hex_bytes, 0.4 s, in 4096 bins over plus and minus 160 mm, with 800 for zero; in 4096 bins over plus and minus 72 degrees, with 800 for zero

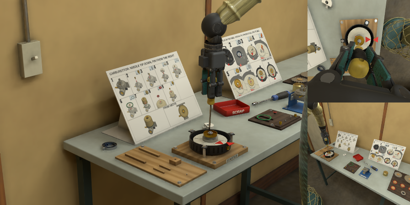R 200 571 1718, 0 100 0, 45 0 -89, 30. Camera 809, 0 34 94, 100 1 0

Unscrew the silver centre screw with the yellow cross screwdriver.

8058318007FE7FFD93FF0
